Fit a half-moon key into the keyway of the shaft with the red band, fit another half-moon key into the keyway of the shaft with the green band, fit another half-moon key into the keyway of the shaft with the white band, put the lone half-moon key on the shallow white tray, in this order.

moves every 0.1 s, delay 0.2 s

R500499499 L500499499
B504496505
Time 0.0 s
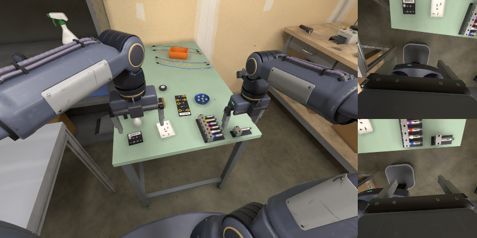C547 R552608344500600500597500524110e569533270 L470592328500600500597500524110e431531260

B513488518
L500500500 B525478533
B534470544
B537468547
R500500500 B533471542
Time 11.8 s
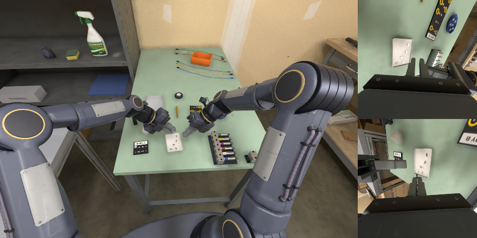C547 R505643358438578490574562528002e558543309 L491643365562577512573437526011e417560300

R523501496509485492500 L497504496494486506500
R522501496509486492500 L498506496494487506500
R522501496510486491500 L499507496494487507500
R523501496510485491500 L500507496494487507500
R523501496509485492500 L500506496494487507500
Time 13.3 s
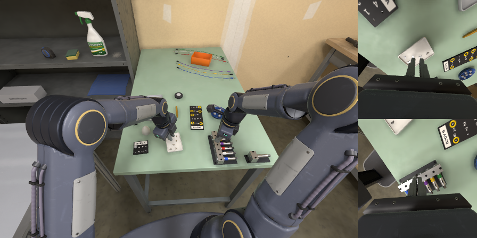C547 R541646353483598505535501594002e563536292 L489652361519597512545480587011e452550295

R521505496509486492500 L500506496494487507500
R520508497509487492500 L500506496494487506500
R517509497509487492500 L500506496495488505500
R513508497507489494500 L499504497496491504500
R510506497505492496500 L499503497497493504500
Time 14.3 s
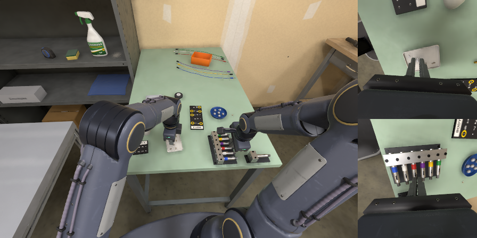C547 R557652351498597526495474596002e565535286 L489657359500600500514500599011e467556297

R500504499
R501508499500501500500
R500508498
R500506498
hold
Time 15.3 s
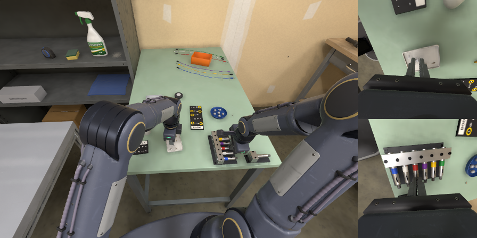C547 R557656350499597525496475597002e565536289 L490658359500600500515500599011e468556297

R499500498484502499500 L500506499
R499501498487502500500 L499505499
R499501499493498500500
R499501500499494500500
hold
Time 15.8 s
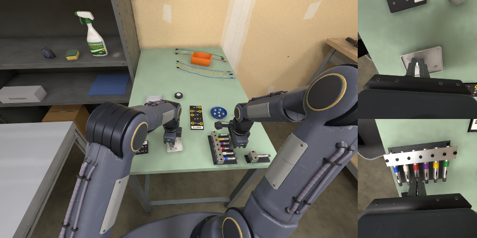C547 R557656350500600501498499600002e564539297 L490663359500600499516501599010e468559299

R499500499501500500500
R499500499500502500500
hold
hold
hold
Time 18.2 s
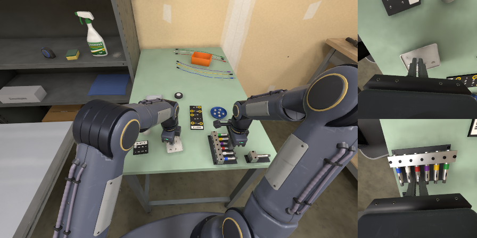C547 R555654349500600500496500600008e563538296 L490659359505600504526495596005e465555297

R499505498 L502493501508516492500
R499505499 L502493501507516492500
R500506499e495502507 L501493501507515492500
R500509499 L502493501507516492500
R499510499 L502494502507516492500
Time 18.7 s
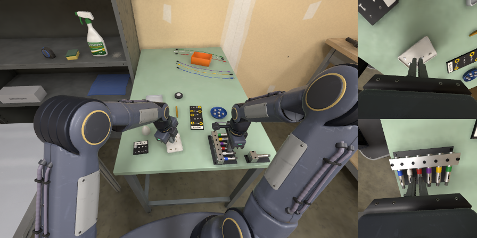C547 R555656349499600500496500600007e563538297 L491655361524596514552475582005e450551297

R500512498 L502494502507515493500
L502496501505509495500
R500512498 L501498500
hold
hold
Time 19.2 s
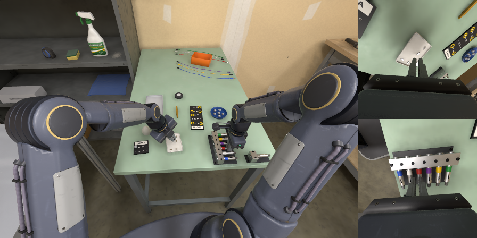C547 R555656349500600501496499600007e563538298 L492653362537591517564462567005e440551298

hold
hold
L501499501
L501500501
hold
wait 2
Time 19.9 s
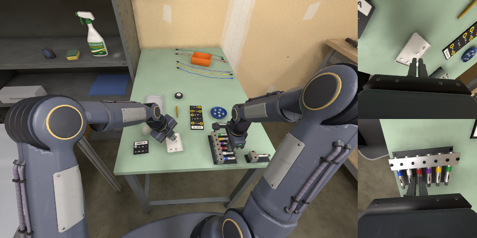C547 R555656349500600501496499600007e563538298 L492653362537591517564462567005e440552299

hold
R499500498498501500503 L502497502503507497500
R499488498497503501500 L503495503506513494500
R495478500495508503500 L502493502507516492500
R490475500493514505500 L502492500507516492500
R483481501492517507500 L502493501508516492500
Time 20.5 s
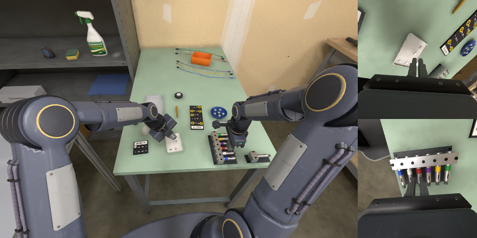C547 R554653348498600498499502600010e562538296 L493652362543588517569455557005e435553298

R478487503492518507500 L503494502508516492500
R476492503492517507500 L503494502507515492500
R475494503492517507500 L503495501507515492500
R475495503492517507500 L502494502507515492500e475523508
R474496504493517507500 L502495502507514492500
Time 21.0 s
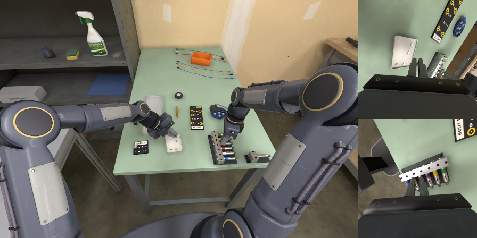C547 R545645350484598487528517595010e562538297 L494649363560579513574439529005e421560302

R474496503492517507500 L502496501505511494500
R475496503492517507500 L502497500504508496500
R475496503492518507500 L501497499502505498500
R475497503493517506500 L500499499
R475496503493517507500
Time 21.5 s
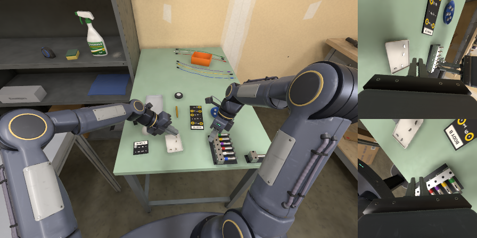C547 R531643353467592481552535578010e560540302 L495647365570571507571430507005e412569305

R475496503492517507500
R475496504492517507500
R475496504493517507500
R475496503493517507500
R475496503492517507500
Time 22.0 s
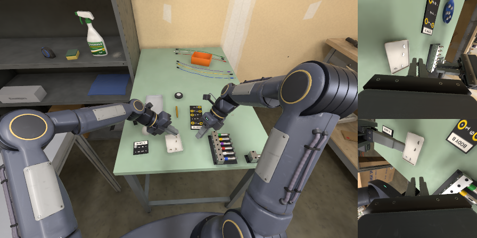C547 R518641355450585481568552552010e558542306 L495647364570571506571429507005e411570305

R474497503492517507500
R475498504492517507500
R476501503493517507500
R479505503494516506500
R482509502495511504500
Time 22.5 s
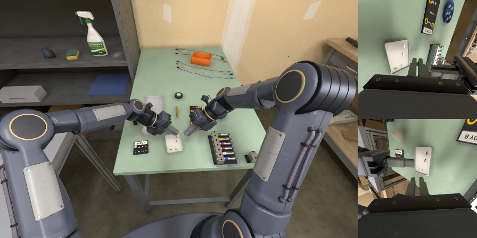C547 R505640358435575488572566521010e557543308 L495647364570571506571429507005e411570305

R486510502497506503500
R492506501
hold
hold
hold
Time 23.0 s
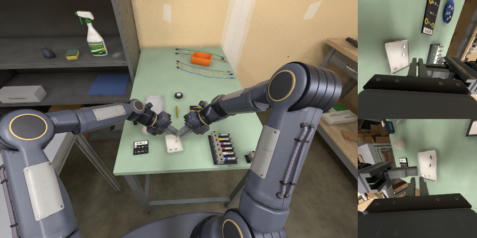C547 R498644359429570493570571507010e556545312 L495647364570571506571429507005e411570305

hold
hold
L500500498
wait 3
R497503499500501500500
R494507499
R494506499
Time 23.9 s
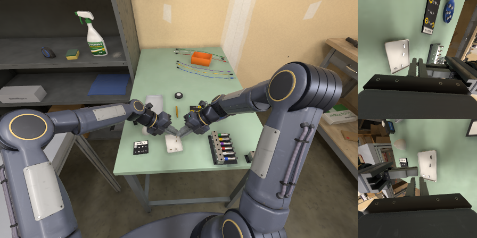C547 R497645359429570493570571506010e556546312 L496647364570571506571429507005e411570305

R496503499
hold
hold
R500500499500500500490
hold
hold
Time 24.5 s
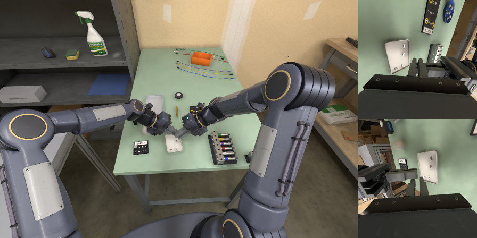C547 R496647359429570493570571506010e556547314 L496647364570571506571429507005e411570305

hold
R500499499
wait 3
L499499499500500500510
L499499499500500500506
hold
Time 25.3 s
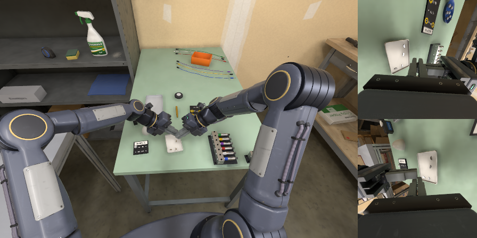C547 R496647359429570493570571506002e556547314 L496647364570571506570429507005e411570305

hold
hold
hold
hold
hold
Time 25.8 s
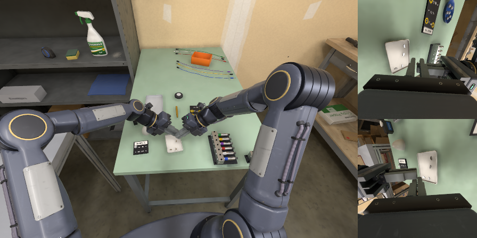C547 R496647359429570493570571506002e556547314 L495647364570571506571429507011e411570305

L497496500
R501498499 L494493501
R506494499502498499500 L493492502499497503500
R513490499504495497500 L494494501497493506500
R518491500506490495500 L494493500495491509500
R521495501508487493500 L492494500494489511500
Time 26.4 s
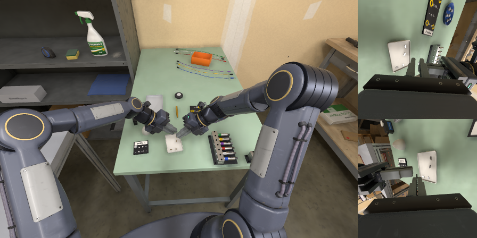C547 R498645359430571493571570509002e556546313 L493645365568573507572432510011e412568304

R522498503509486492500 L494499500494488512500
R523499503509485491500 L497505498494487513500
R523500504509485491500 L500509497494487512500
R522501504509485492500 L502511497494487512500
R522501504509486492500 L503511497493487512500
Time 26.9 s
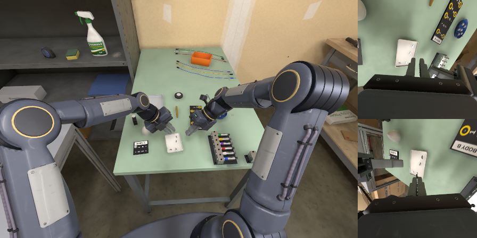C547 R509643360443581489574557536002e557544310 L491645365549586511580450533011e423557300

R522501504509486492500 L503510497493488513500
R522501504510485492500e497497497 L503511497494488513500
R522501504510485492500 L503511497494487512500
R522501503510485492500 L503510497494487512500
R522501503509486492500 L503510497494488512500
